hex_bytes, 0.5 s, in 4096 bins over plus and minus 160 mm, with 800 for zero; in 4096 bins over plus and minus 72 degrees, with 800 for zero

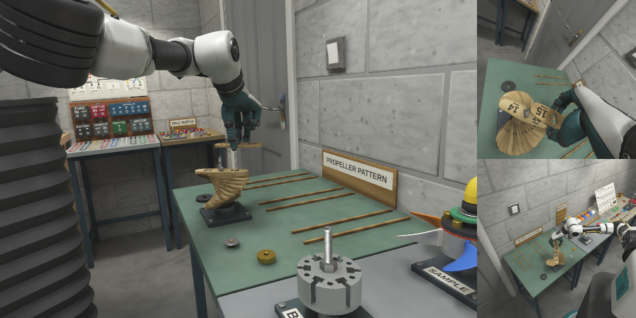R -10 130 738, -1 100 1, 38 -1 92, 32, tips 15 22 124, 24 69 126, 6 70 125, -10 43 56, -22 42 50. Base. Camera 322, -2 22 97, 100 7 0

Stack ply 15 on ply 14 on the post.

A148078F07F9804704D2D800800800800800800800800800800800800800800800800800800
